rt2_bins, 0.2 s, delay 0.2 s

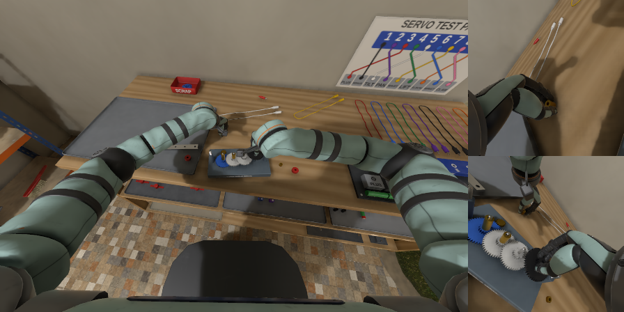R 476 -70 94, 1 0 -100, 100 5 1, 10, tips 12 26 105, 20 47 105, 5 51 106. L 630 60 14, 0 0 -100, -93 38 0, 11, tips 13 -28 105, 20 -52 106, 6 -51 106. Base. Head 1 48. Camera 141 1 548, 56 1 -83, 1 -100 0

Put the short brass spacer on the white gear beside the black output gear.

0 128 128 128 128 128 128 254 128 128 128 128 128 128 128 128 128 128 128 128 128 128 128 255 128 127 128 127 127 127 128 128 128 128 128 128 128 128
